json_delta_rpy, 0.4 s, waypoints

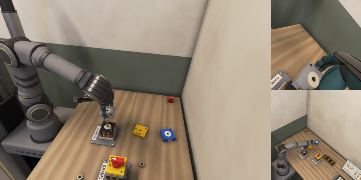R 369 9 963, 0 1 -100, -1 100 1, 50, tips 13 8 104, 18 71 105, 3 71 105. Base. Camera 526 -449 1402, -8 82 -57, 99 13 6

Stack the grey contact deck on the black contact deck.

{"arm": {"position": {"x": 5.8, "y": -27.5, "z": -4.0}, "rotation": {"roll": -0.4, "pitch": 0.0, "yaw": -0.1}, "grip": 0.44, "thumb": {"thumb_x": 2.0, "thumb_y": 28.1, "thumb_z": -6.0}, "index": {"index_x": -0.6, "index_y": -19.9, "index_z": -3.1}, "middle": {"middle_x": 0.1, "middle_y": -10.8, "middle_z": -1.9}}, "base": {"forward": 0.5, "left": 0.1, "turn_left": 0.0}}
